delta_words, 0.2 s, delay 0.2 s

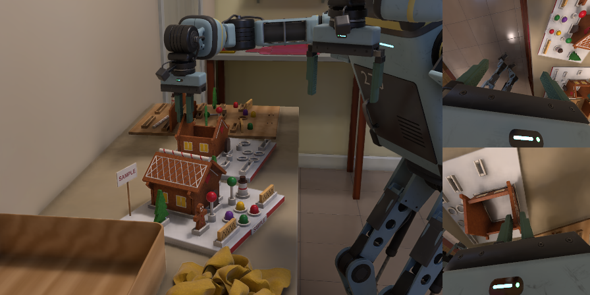R -102 395 1333, 0 100 0, -94 0 33, 16. L 224 236 956, 0 100 0, -85 0 52, 110. Base. Camera 501, 0 34 94, 100 1 0

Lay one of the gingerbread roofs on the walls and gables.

R up 9 B500500500
